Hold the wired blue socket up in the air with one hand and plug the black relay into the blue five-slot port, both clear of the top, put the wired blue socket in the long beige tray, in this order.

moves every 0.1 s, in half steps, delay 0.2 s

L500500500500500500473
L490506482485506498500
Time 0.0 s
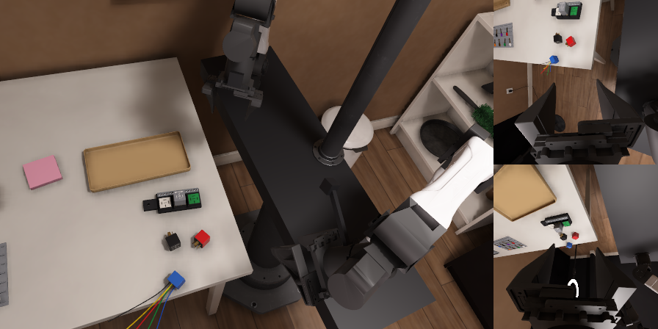C557 R513673394489586450598502482075 L544673317450585517580538546075

L474514453459518495500
L453524426434532489500
L427532404414546484500
L399534395403552483500
L379538399401556484500
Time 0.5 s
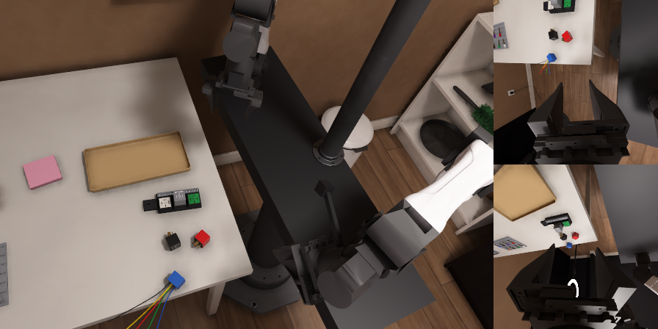C557 R513673394489586450598502482075 L541677314458590510588537530048

L364544411401556484500
L355542427403556487500
L350542444406556491500
L345544465408554495500
L346548486413550498500
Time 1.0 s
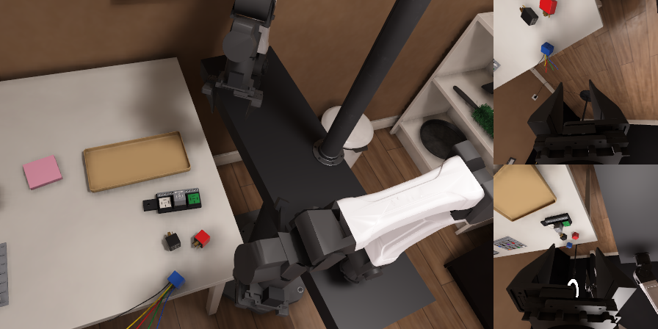C557 R513673394489586450598502482075 L521688304470593478594525478048

L346550509418548501500
L361548527428542504500
L379544540442536508500
L406536542457526510500
L432530537473518510500
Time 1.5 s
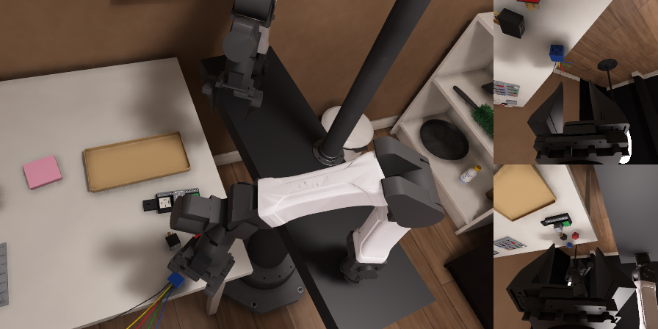C557 R513673394489586450598502482075 L499701310465581453582503444048

L452518523
hold
hold
L475494499495500509500
L478494501
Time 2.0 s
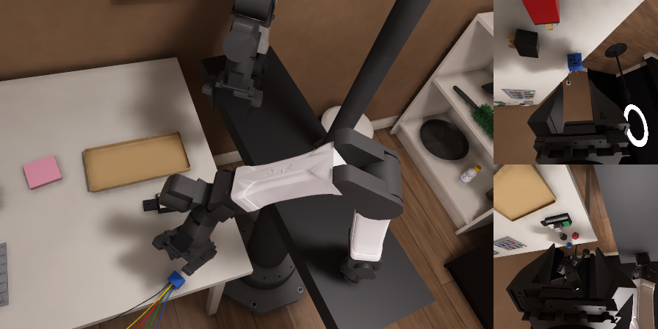C557 R513673394489586450598502482075 L493706315460576448578498437048

hold
hold
L484508495498502503500
L485524486500502504500
L481542477501502505500
L481560473501504505500
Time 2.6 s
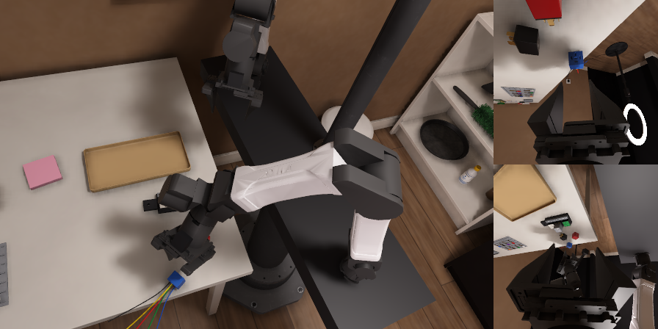C557 R513673394489586450598502482075 L492706314459575448578499438048

L488576470
L493580473501504498500
L494574483
L495564488501504498500
L501554491502504497500
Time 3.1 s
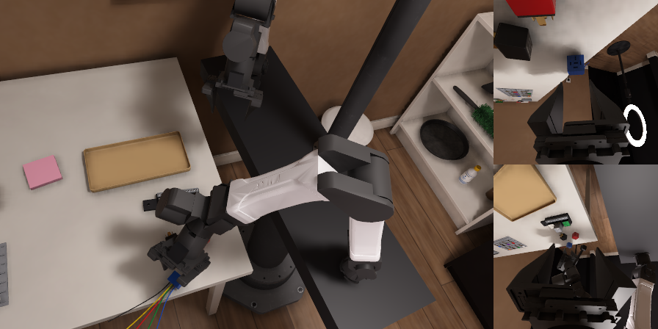C557 R513673394489586450598502482075 L490714309458574447579501438048

L504546493501504494500
L507538495
L509530496501502494500
hold
hold
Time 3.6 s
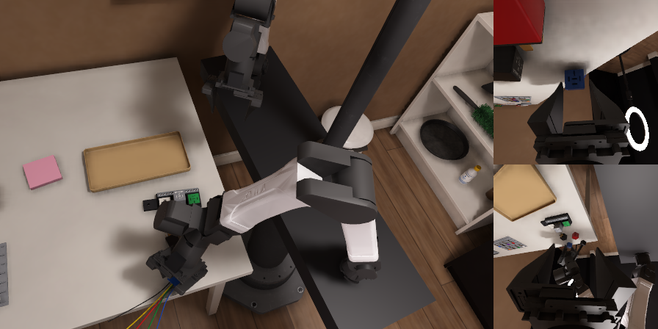C557 R513673394489586450598502482075 L489720308458574447578500438048

hold
L511522497501502494460
L511522497501502494460
L511522497501502494460
L511522497501502494471
hold
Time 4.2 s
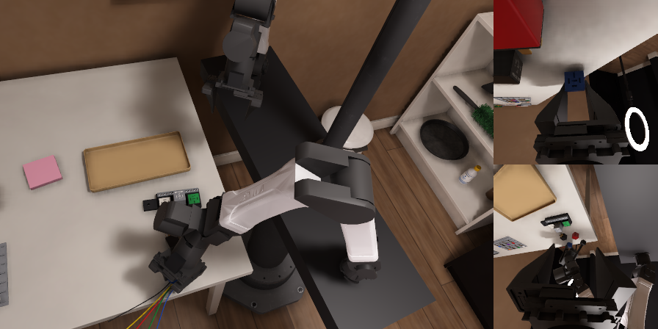C557 R513673394489586450598502482075 L489721308458574447578500438029

hold
hold
R492490482496492500473 L515482502502504489500
R484482460491486499500 L519444507503508483500
R475476439489478496500 L521404515504520477500
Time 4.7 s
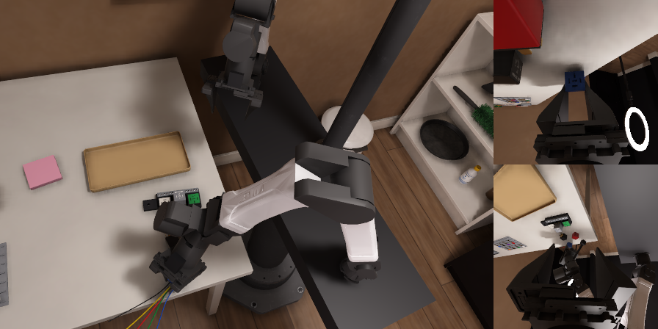C557 R513673394489586450598502482075 L489721308458574447578500438029

R465468417486472496500 L514374527508538470500
R454466397482466494500 L492392542516570465500
R446468387481464496500 L477440551522600459500
R433476384480464495500 L477490551525620454500
R423486386480464495500 L479520548524630456500
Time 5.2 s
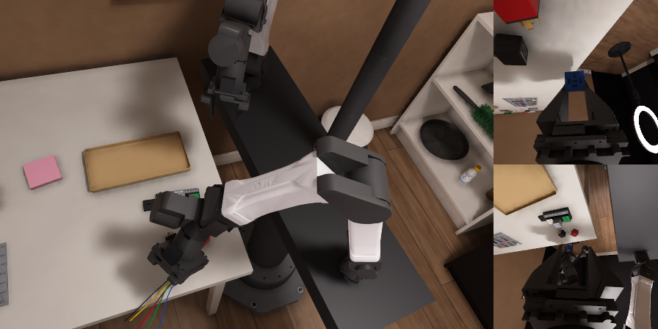C557 R508671385496585448600499490048 L488707311458580456567494426029

R417496389480464495500 L472532544524634463500
R412504393479466497500 L464530546526634476500
R409512398479466497500 L457522546527634490500
R406520403476468498500 L449512547528634503500
R403524408475470499500 L443508546528634516500
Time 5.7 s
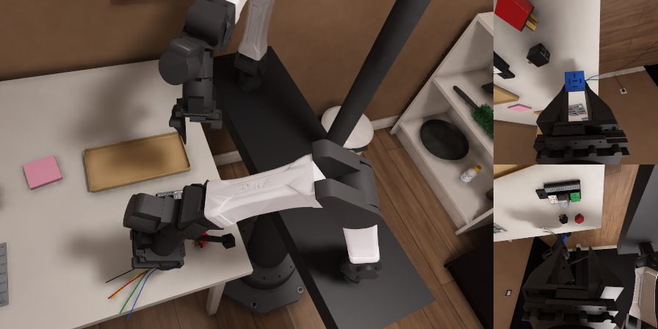C557 R493671367507582443600495505048 L482708317459591495506497400029

R402530415472470500500 L437506544528632528500
R403534420472472500500 L426504543529626542500
R403538424472474500500 L416504541528622556500
R403540436474478501500 L413512537526610562500
R408540448476482502500 L421526532524596563500
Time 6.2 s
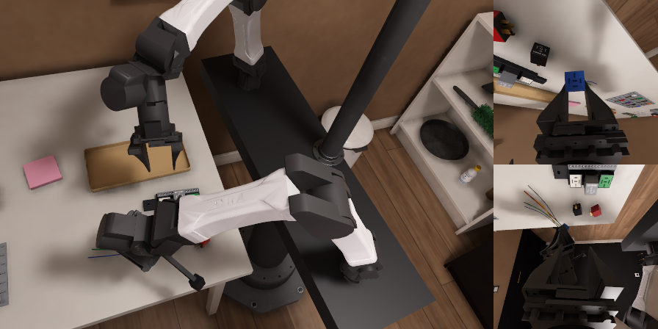C557 R476678354517576437598493518048 L470709323460584536440506420029

R422534463 L450554522521570547500
R436524474485490503500 L479576513516544528500
R456510481 L499578506510524511500
R471500486489496503500 L506570501506510501500
R481496489 L511560502505504496500
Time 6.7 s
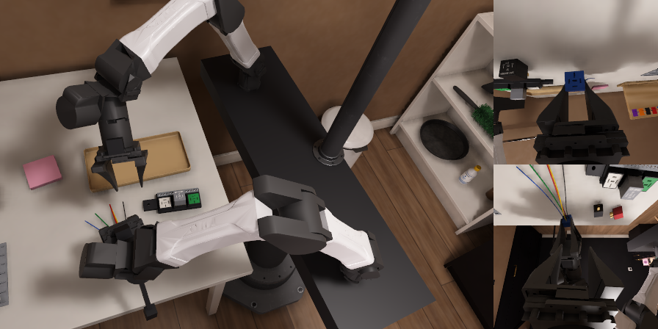C557 R461685348521571432597495524048 L462717326463569562412495453029

R486496492 L513556501504502493500
L513550501504502493500
L513546501
L509532501501502494500
L506518501498500496500
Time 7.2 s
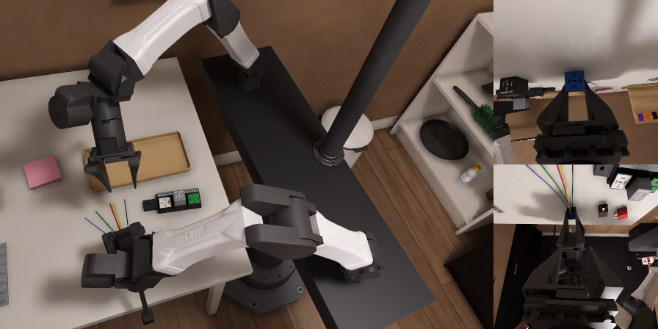C557 R460685347521570431597495524048 L462721326465568564411496455029

L504516500
L504516500
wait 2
R490498494 L504506498499500497528
R491498495496496500500 L503490495500500500500
R494500499500496496500 L505462491503500499500
R496498500503492490500 L510428487506496494500
R488496488502488489500 L523390481511482481500
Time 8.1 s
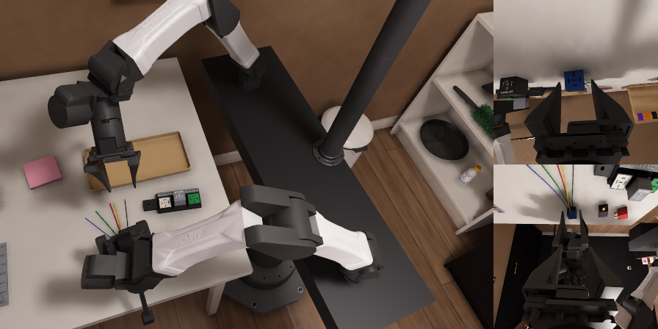C557 R460685347521569431597495525048 L462720326465568564411496455057

R481500473500484488500 L531356472518462469500
R487518444492474493500 L545354466525432450500
R496542416483466497500 L566378467530406429500
R507576405478464501500 L583412477537392413500
R516600405476464505500 L593442487541386403500
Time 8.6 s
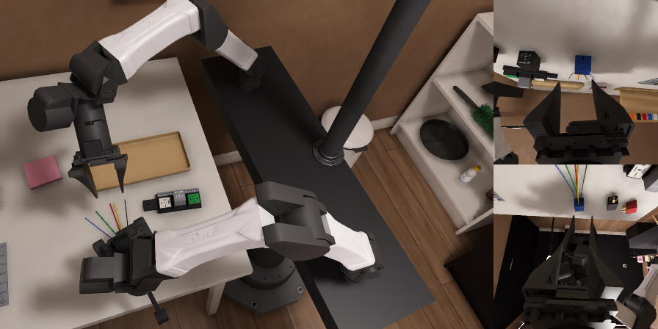C557 R454681339526566429594498533048 L468705322464569563423516438057

R531584419474470508500 L600462496543384395500
R535550432471478513500 L592462501545384396500
R537532457476486509500 L578452502543382402500
R538532478485494505500 L568444503541380406500
R529538487494498503500 L556442500542378409500
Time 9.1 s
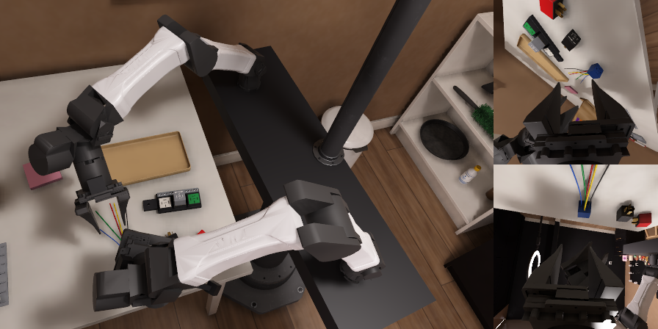C557 R459700329536561430589500546048 L482699320465573558491559420057

R520548489499502502500 L547446500541378410500
R513542486501502503500 L538452494540380412500
R506534490501502503500 L533460491539382414500
R502528492502502501500 L526464487537390422500
R499526497 L524470484532402430500
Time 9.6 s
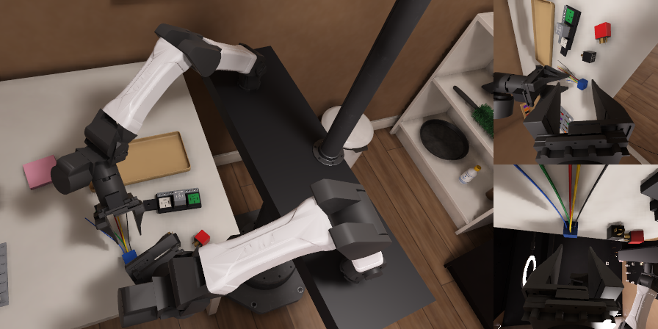C557 R464710328538561431588499547048 L490691320465577554564562455057

L522476483524422447500
R497526501 L519482483515444462500
L517488487
L514492492
hold
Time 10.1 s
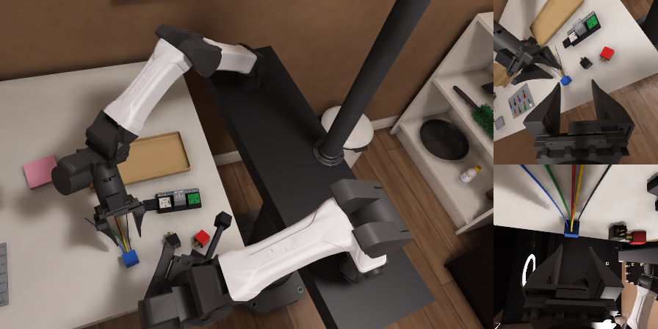C557 R464710328538561430588499547048 L493688318465579551590543496057

hold
R503518490504498498500
R507514481503494495500
R509522466501492494500
R514538457501494494500
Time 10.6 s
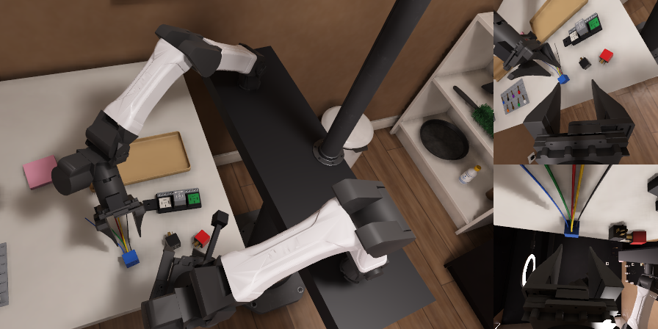C557 R463710327538561430588500547048 L493688318466579551592540500057

R520570463503496495500
R522598474507498495500
R521604484
R515588486505502499500
R507562488503502502500
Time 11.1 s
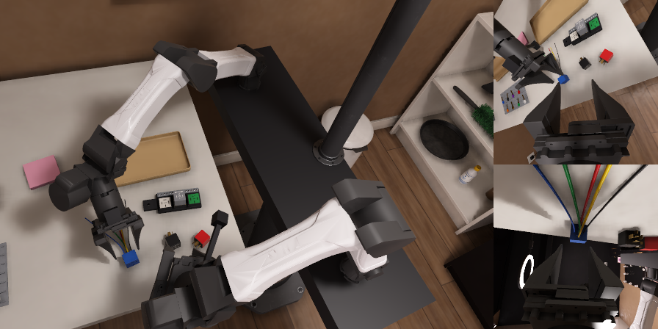C557 R465718322540561432587498549048 L493688318466579551592540500057

R504542489501502503500
hold
hold
hold
R509540505
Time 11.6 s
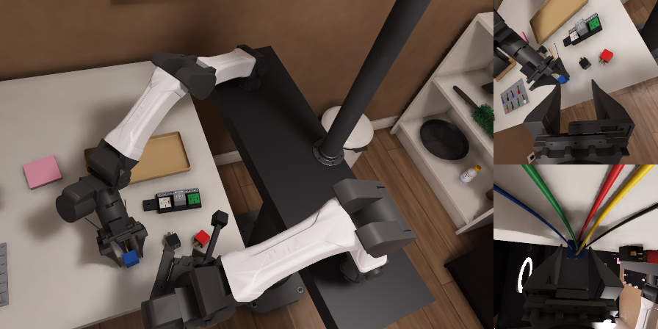C557 R465721320539561431587500549048 L493688318466579551592540500057

hold
hold
R510542506509502496460
R510540506509502496460
R510540506509502496463
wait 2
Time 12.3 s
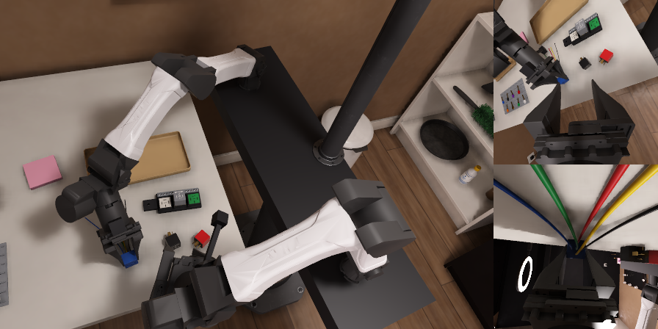C557 R465721319539560431587500549029 L493688318466579551592540500057

hold
R508486510 L499510506501490491500
R509434512 L490528517503486483500
R511392520511502497500 L481538524508476475500
R507354527513502498500 L478550526511468469500
R485316542509504508500 L475564531513460461500
R464294562506508517500 L475576531515454455500
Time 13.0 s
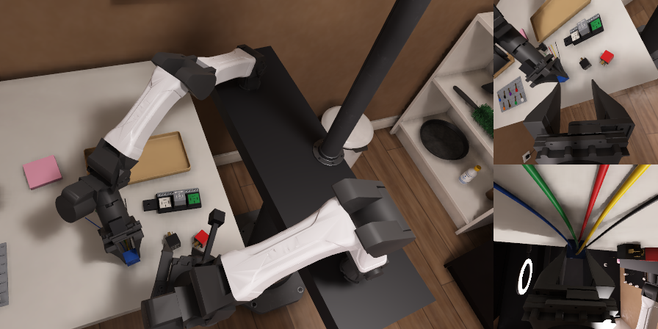C557 R467719322541563434587495549029 L491689320467579551593536505057

R463306594514512524500 L477582531513454454500
R474332619524518526500 L479586532512456456500
R508362621538524527500 L483586529510464464500
R555394609548530528500 L487584527507470469500
R586410587548534533500 L491576523504478477500
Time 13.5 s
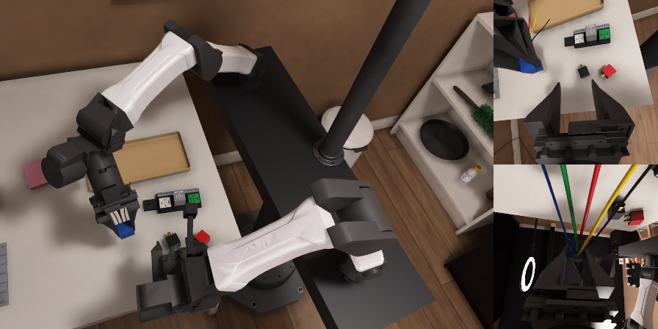C557 R462689332532569434590500544029 L487699327473581552595514527057

R603414570542540539500 L496566519501486482500
R610410562531546546500 L502554513
R602406567521554552500 L507544509498496492500
R588408572508564558500
R579412567494572561500 L510530503498498492500
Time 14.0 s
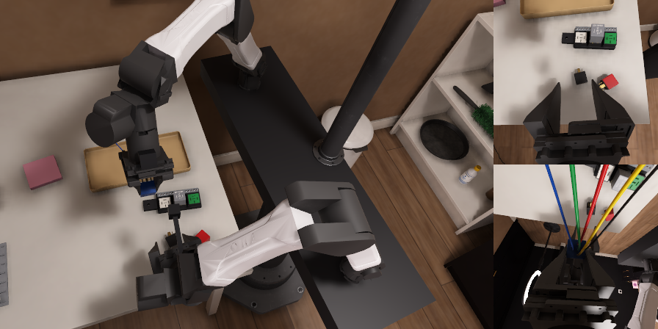C557 R480674345509586450594509532029 L486707331477582553593503536057

R584430554479572560500
R595456535469568556500 L510526503
R602502511471554550500
R599540489477540540500
R580556482486524529500
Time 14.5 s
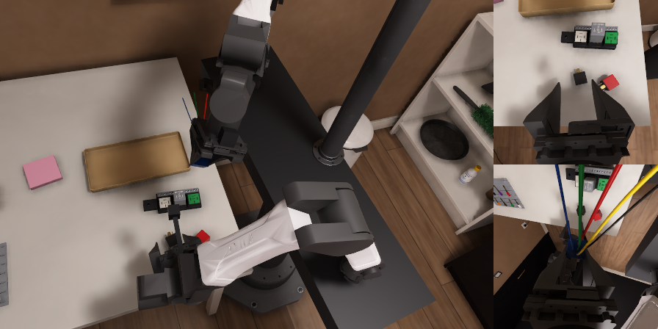C557 R504663356469582452592538507029 L486708331477582553593502536057

R558552483493512519500 L511526504
R531540486497508512500
R511528493
hold
hold
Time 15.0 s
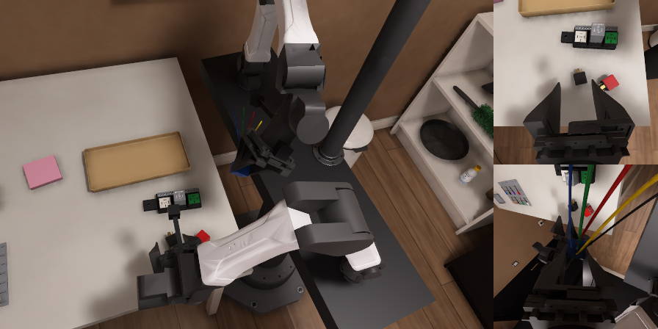C557 R520671355456575451587550500029 L486708331477582553593502536057

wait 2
R497514498
L507524504
L499524509501498498500
L492528514504498505500
L490542517508498507500
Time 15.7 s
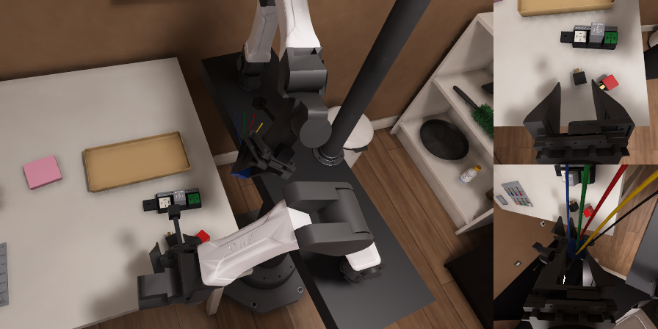C557 R520671355455574451586551498029 L486708331477582553593502537057

L494558522508498507500
L502570524510498503500
L508572526509498501500
L509566524508500498500
L506556522506500497500
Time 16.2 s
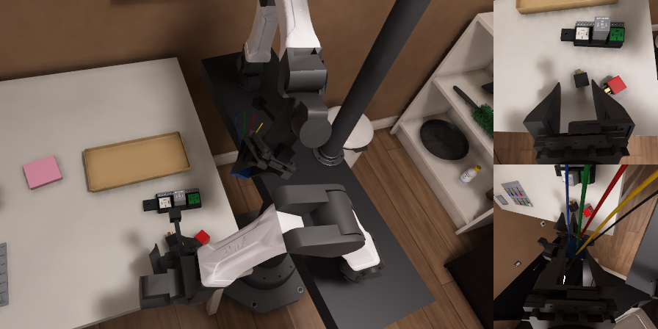C557 R520671355455574451586551498029 L486716333474580554593504537057

L505544519506500497500
L508534518507500495500
L511526516
hold
hold
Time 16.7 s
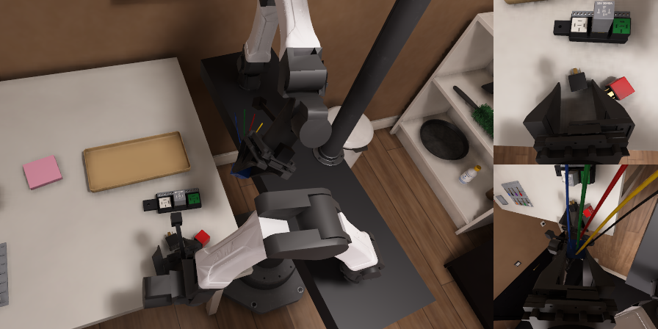C557 R520671355455574451586551498029 L486722334475580555593503537057

hold
hold
L498516508501500498500
L486516504497498501500
L483516502
L483514502
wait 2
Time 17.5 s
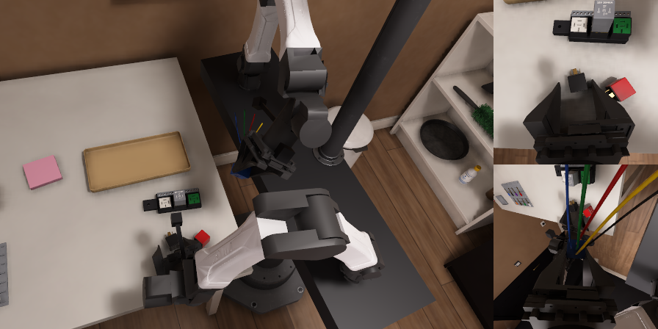C557 R520671355455574451586551498029 L486723335475580555593503537057

hold
hold
L487510502497498501460
L487510502497498501460
L487510502497498501460
L488512500497498501467
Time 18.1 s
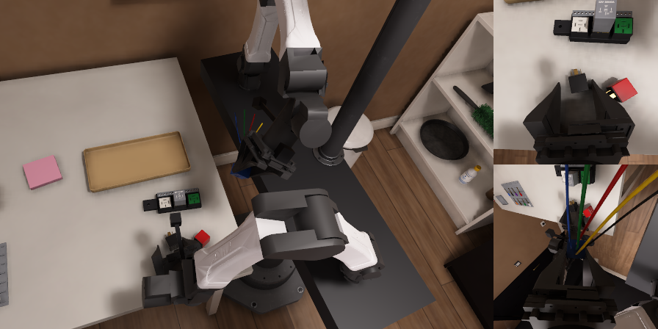C557 R520671355455574451586551498029 L485723335475580555593503537044

hold
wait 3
R495498501490508508500 L499478502498502496500
R494482506482512515500 L510440503500504496500
R501476514476514525500 L515388502503512506500
R511470525470514531500 L519338499506524525500
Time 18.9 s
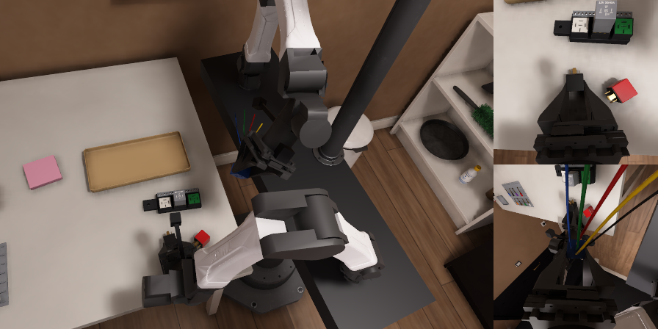C557 R519672355453573451585552496029 L486723335476580555593502537027

R520464533463512536500 L533310503509540552500
R525464540459512538500 L558312511510554573500
R524468542460510537500 L581330515508562586500
R522472538460508532500 L605356522502566592500
R516474532462506529500 L616380531497566591500
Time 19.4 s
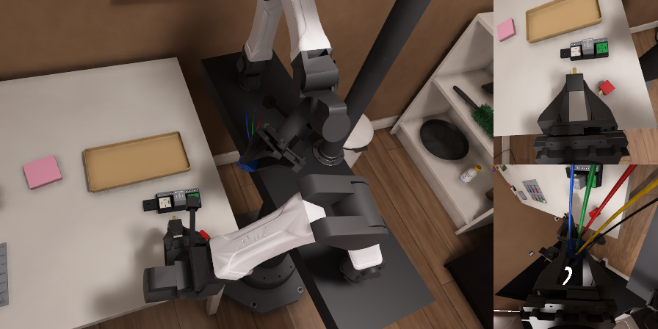C557 R525671362440557444574566489029 L491695334466572561594527520027

R511476525465504524500 L616392536495562592500
R507478516471502522500 L610408541495558588500
R501482505477500519500 L602428548493552579500
R489494496488502516500 L588448547495540564500
R477504489496504514500 L573466545494530550500
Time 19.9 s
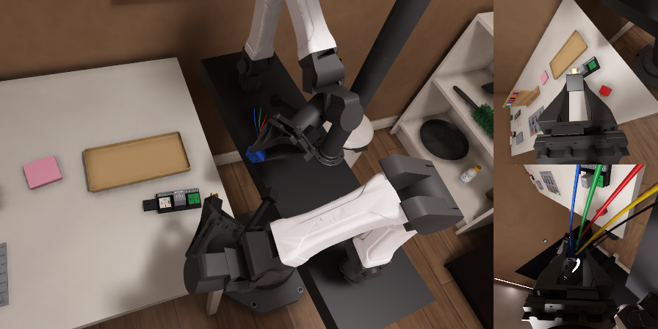C557 R528672367434541437564574481029 L510677341457556570573568490027

R473506487499506509500 L556480542496520530500
R477508489 L542492536495512516500
R480512495 L525496524498506508500
hold
R491508499503502506500
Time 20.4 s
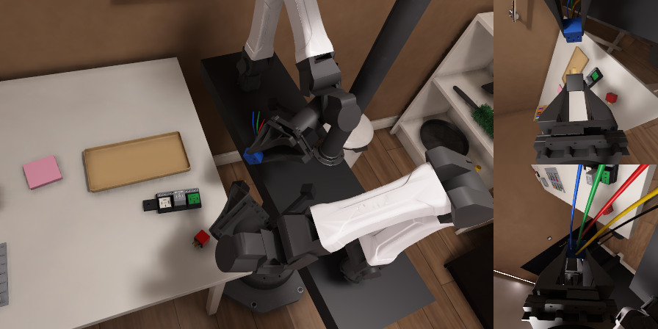C557 R526672366432538438562576479029 L521673347457551574558579479027

hold
R492510502
hold
R492510502504500505500 L496500502499498502500
R492510498512486495500 L465496505502490497500
R490510494521470484500 L426492508506478490500
R465508493529454475500 L385494511509466480500
R439494497526442467500 L349496516508452475500
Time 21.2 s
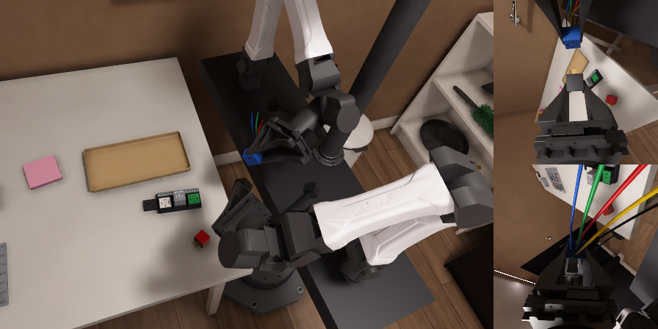C557 R525673365432539437562577481029 L520673348456551574559579480027

R417472503517434471500 L330488525500440479500
R411460510509426477500 L329476539491432488500
R420448525497418489500 L353438553483426509500
R434440538488414500500 L381400557475424531500
R455438557481414512500 L423388557472426548500
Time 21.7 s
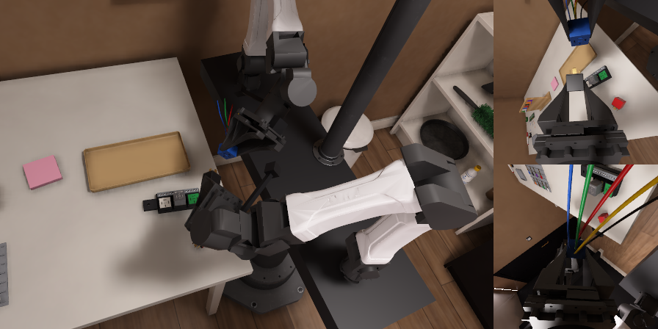C557 R507670368454556431575566504029 L500674354450558564573568495027

R476438569477416524500 L456378551471432562500
R501438577474424536500 L482368547477438570500
R521440579474432545500 L504378544484444572500
R535448571476444549500 L523404539491452562500
R540458563480456551500 L533422535496460554500
